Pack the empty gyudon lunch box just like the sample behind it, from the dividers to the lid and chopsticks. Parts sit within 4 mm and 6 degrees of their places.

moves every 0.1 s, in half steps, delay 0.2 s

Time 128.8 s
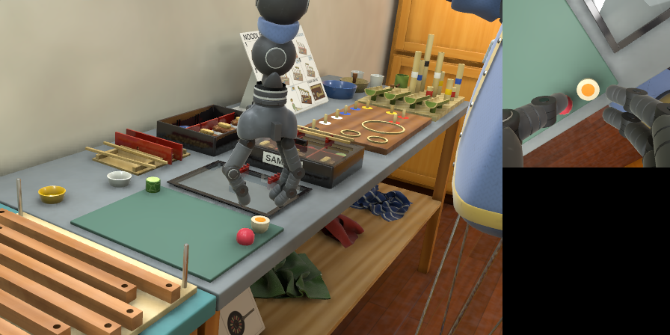C520 R509604507500600500595500532044t500466676i515533678m485532678e518479606

hold
R504520501502500501500e496510499
R505542503t500504500i500496500m500496500e492522492
R504552501i500495500m500495500e490534494
R499544498t500504500i500495500m500495500e492538500
R501526498t500504500i500495500m500495500
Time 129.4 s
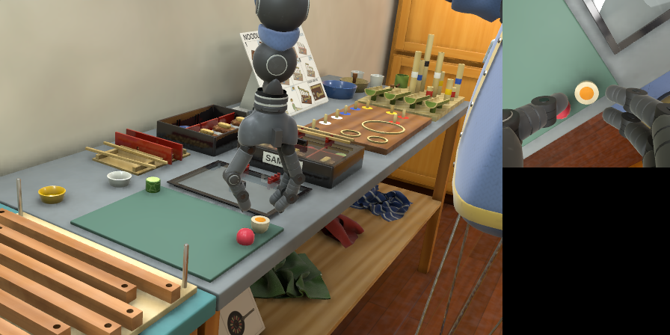C520 R509609508500600500595500532043t500467676i515532678m485532678e517481605

Rt500504500i500495500m500495500
Rt500504500i500495500m500495500
Rt500504500i500495500m500495500
Rt500499500i500495500m500500499
Ri500495500m500500499
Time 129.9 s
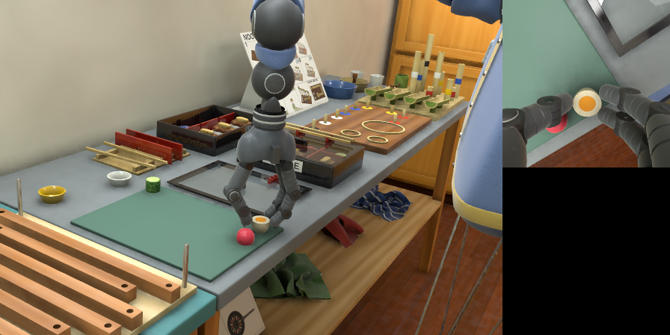C520 R509615508500600500595500532029t500473676i515524678m485525678e516485605

Rt500503499i500499499m500497499
hold
R501494498
R501476498
R499452502
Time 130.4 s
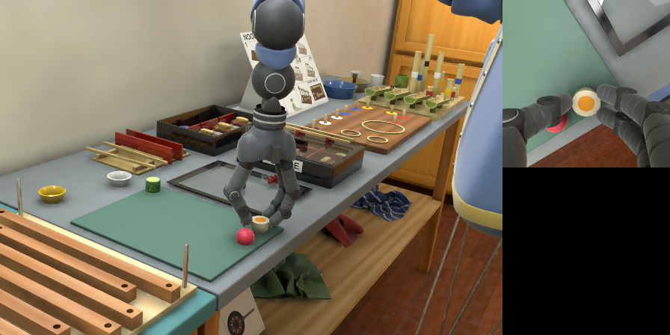C520 R509615508500600500595500532028t500472677i515522678m485524678e516485605

R491428526500496500500i500499500
R480418555500492500500
R469440590500488500500e561454583
R463472612500484500500e566476594
R458494622499484498500e567494596
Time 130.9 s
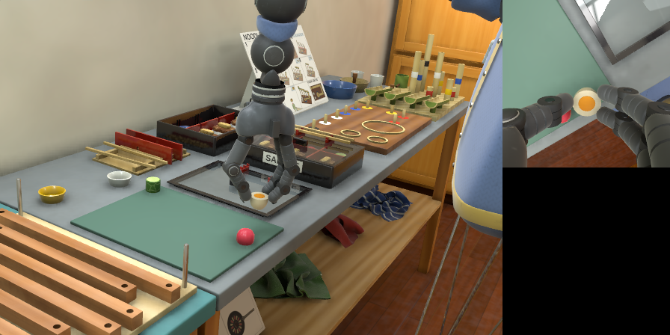C520 R507602514499600500594501535028t500473677i515523678m485524678e521476611

R456498625502484499500e565500590
R456498625502484499500e565502582
R458498622502484501500e565500575
R458498624501484502500e565500567
R458498624501482502500e563500561
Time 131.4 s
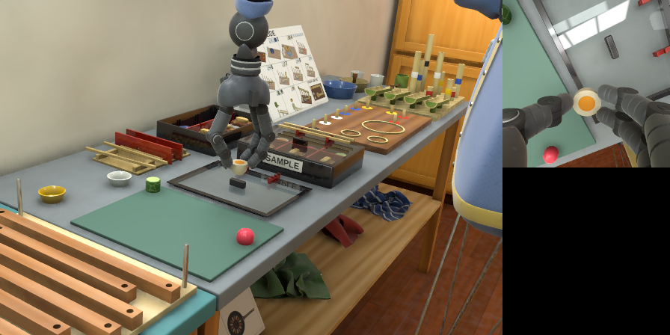C520 R496599545500600500588500548028t500473677i515523678m485524678e539472635

R458496624502482499500
R458496622502484501500
R458496622501484502500
R458498624501484502500e543504536
R456498625502484501500e534498526
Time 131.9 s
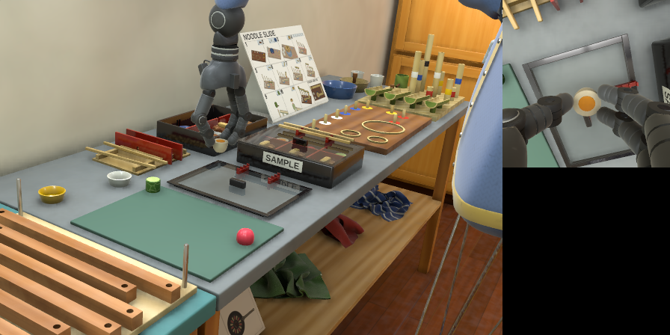C520 R485599579500600500579500561028t500473677i515523678m485524678e554472650

R456496623502484501500
R456496623502482501500
R458496624502482501500
R458496624502484501500
R458496624502484501500e501504502
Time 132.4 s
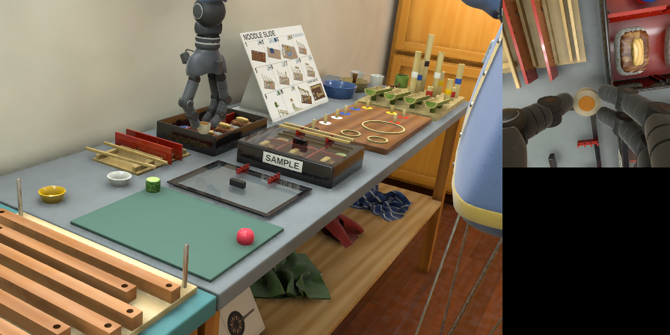C520 R474599612500600499569501572028t500473677i515523678m485524678e564472657

R460498622502484501500e495502497
R461500613502484501500e488510495
R470510583502488501500e485532500
R479518552502492501500e487548506
R491514521
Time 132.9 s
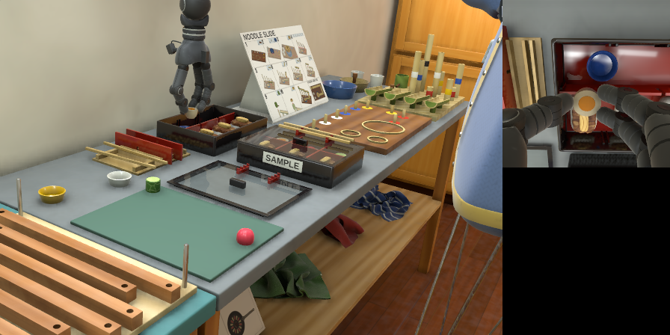C520 R464599644500600499558501582028t500473677i515523678m485524678e565473658

hold
hold
hold
hold
hold
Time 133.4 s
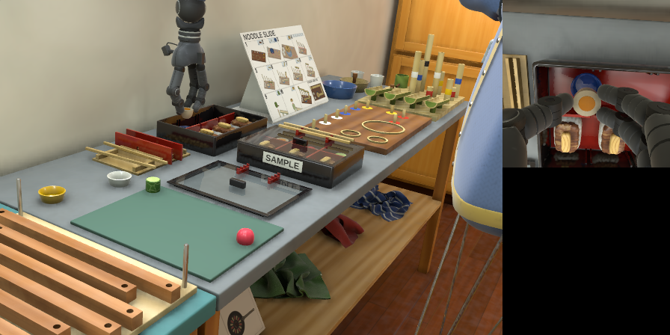C520 R461602652500600500555500584028t500473677i515523678m485524678e564479659

R499516498
R499532498
R499542496
R499540496t500502500i500499500
R501532498t500501500i500499500m500499500
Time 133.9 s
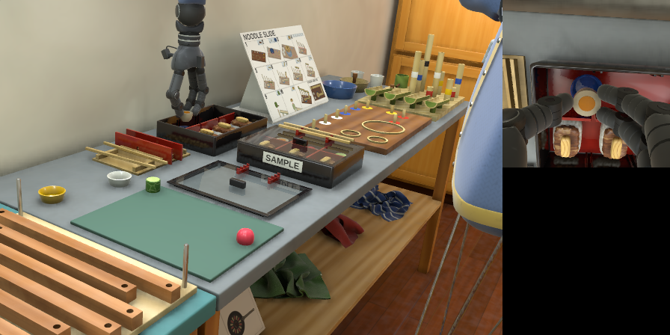C520 R461606652500600500555500584028t500473677i515523678m485524678e563481659

R501520498t500499500i500501500m500501500
Rt500498500i500503500m500502500
Rt500496500i500504500m500504500
R503496497t500495500i500506500m500506500
Ri500507500m500506500
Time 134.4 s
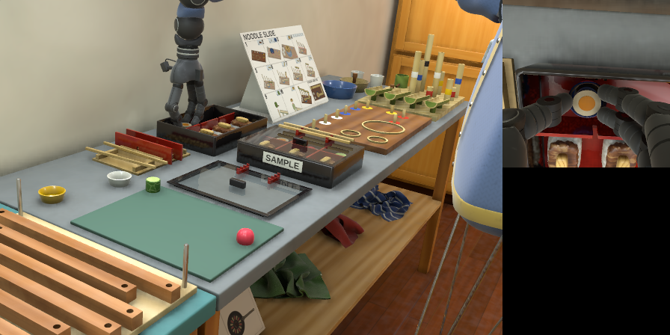C520 R460614652500600500555500584030t500472677i515524678m485525678e561485659

R501498498
hold
R502496499495500504500
R507494504484500511500
R513494511472500518500
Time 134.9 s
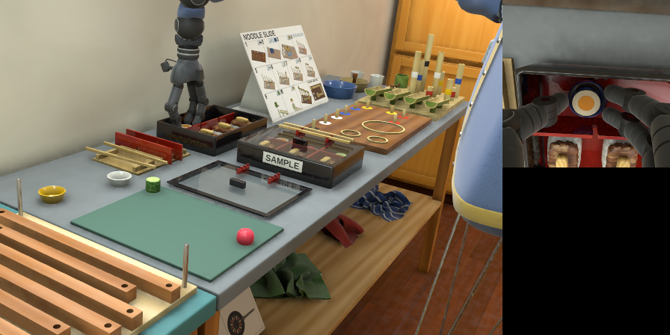C520 R460614652499600500555500584042t500467677i515531678m485532678e561485659

R515494517460502526500
R515498517452502530500
R512504513454500530500
R505506505463500525500
R496502493476500517500
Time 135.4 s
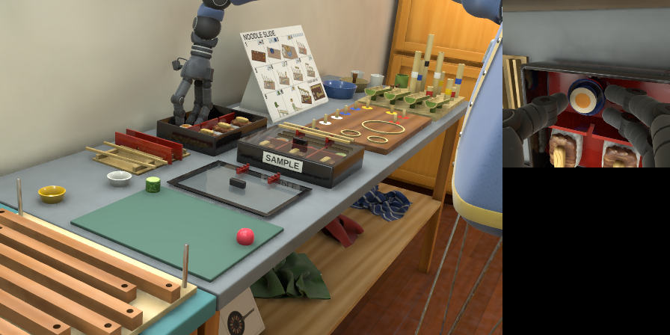C520 R462613654483595474553531579043t500467677i515532678m485532678e581494672

R491498482486500510500
R487496475491500507500
R487498477493500504500
R487498477493500504500
R488496480495500504500
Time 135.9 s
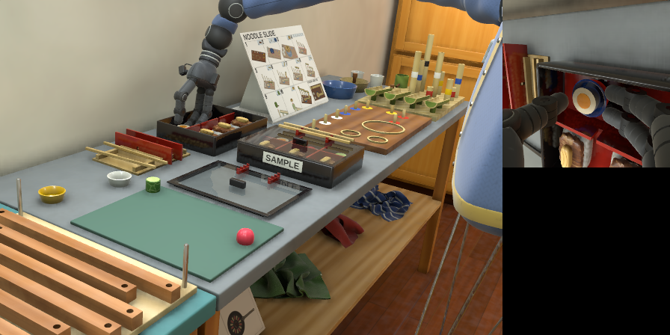C520 R461614652471585456547553571043t500467677i515532678m485532678e591503677

hold
hold
hold
R511480509
R516462520504500499500
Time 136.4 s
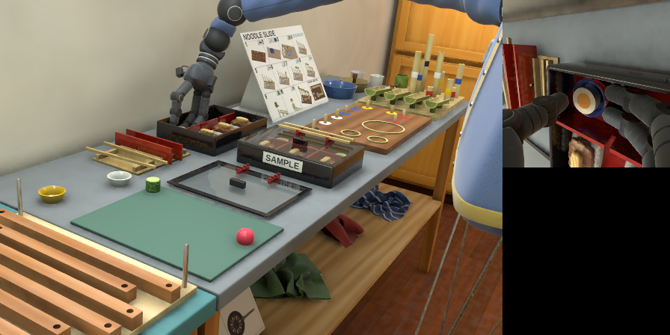C520 R458614649469583453546556569043t500467677i515532678m485532678e590505677

R514452519520500488500e480446489
R508454506539500475500
R498460494551500467500
R494470487554500464500t500496500i500504500m500503500
R483476463549502467500t500490500i500510500m500509500
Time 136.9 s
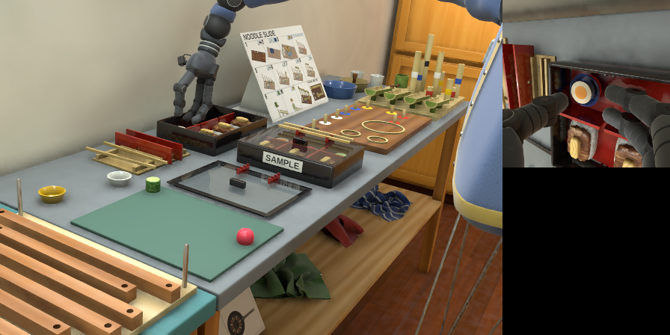C520 R461607652476590464550543575043t500467677i515532678m485532678e587495675

R469480436540504472500i500509500
R456488404524506483500
R447494386510508493500e404492425
R445498378503508497500e416504432
R444498375502508499500e421512433
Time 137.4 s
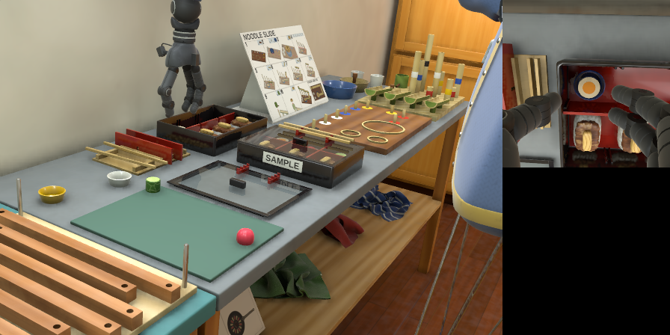C520 R456602642499600498558502581060t500458677i515541678m485540679e559480656

R444498375500508500500e425514432
R444498376500508500500e425516428
R445496378500508500500
R444498376500508500500
R445498378501508502500
